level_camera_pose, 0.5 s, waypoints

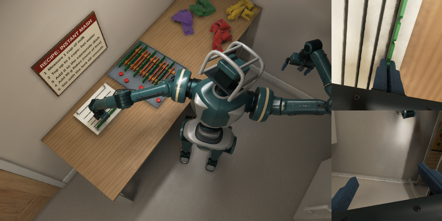R 672 1218 769, 0 100 0, -96 0 27, 110. L -448 1527 623, 1 100 2, 79 0 -62, 3. Base. Camera 2379, -3 91 40, 100 3 0
R668805442500600500404500527110 L388882406501600502579500438003 B500500500

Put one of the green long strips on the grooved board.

R668804442 L388883406500600500579500438000
